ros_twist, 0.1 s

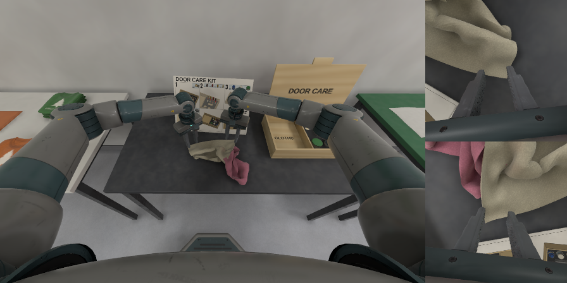R 652 -103 39, -1 1 -100, 42 91 0, 40. L 622 110 39, -1 -1 -100, -64 76 0, 39. Base. Head 0 52. Camera 132 0 681, 61 0 -79, 0 -100 0

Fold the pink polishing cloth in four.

right_twist: {linear: {x: 0.014, y: 0.010, z: -0.047}, angular: {x: -0.01, y: -0.03, z: 0.69}}
right_gripper: {position: 0.040}
left_twist: {linear: {x: 0.005, y: -0.009, z: -0.036}, angular: {x: 0.03, y: 0.00, z: -0.57}}
left_gripper: {position: 0.039}
cmd_vel: {linear: {x: 0.000, y: 0.000}, angular: {z: 0.00}}
head: {pan: 0.00, tilt: 0.00}
